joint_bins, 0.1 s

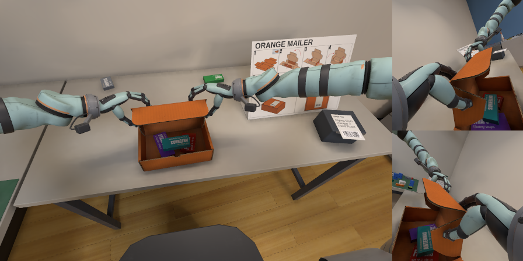R joints 83 65 -97 100 7 23 89, 493 -82 185, -9 60 -80, 59 68 44, 54, tips 12 5 104, 18 71 105, 4 71 105. L joints 79 68 -92 104 2 18 96, 488 92 185, -6 -60 -80, -63 64 -44, 54, tips 13 -5 104, 18 -73 106, 4 -72 105. Torso joints 286. Base. Head -8 49. Camera 112 -11 585, 59 -10 -80, -15 -99 1

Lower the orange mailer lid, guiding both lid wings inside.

118 130 136 133 128 123 119 169 128 128 128 128 128 128 128 128 128 118 128 136 132 127 124 119 164 128 128 128 128 128 128 128 128 128 128 128 128 128 128 128
